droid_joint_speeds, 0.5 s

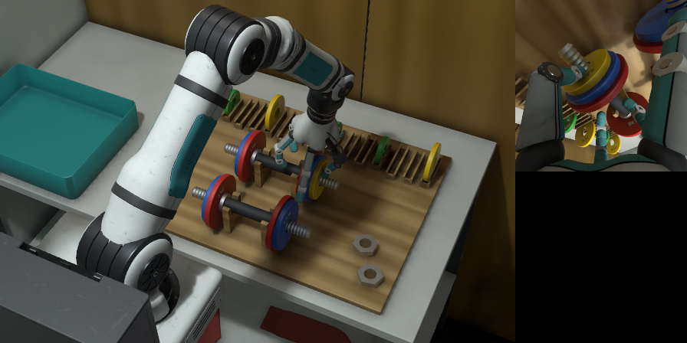R joints 11 43 95 14 49 -111, 608 -59 119, -5 20 -98, 1 98 20, 79, tips 0 -50 147, 112 -37 130, 27 38 147, -27 37 146, -112 -36 129. Torso joints 737. Base. Camera -482 -537 1354, 60 33 -73, 45 -89 -3

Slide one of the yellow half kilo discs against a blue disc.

[0.04, -0.06, 0.02, 0.00, 0.02, -0.03, 0.54, 0.000, 0.005, 0.000, 0.000, 0.000, 0.000, 0.000, 0.000, 0.000, 0.000, 0.000, 0.000, 0.000, 0.000, 0.000, 0.000, 0.000, 0.000, 0.000]
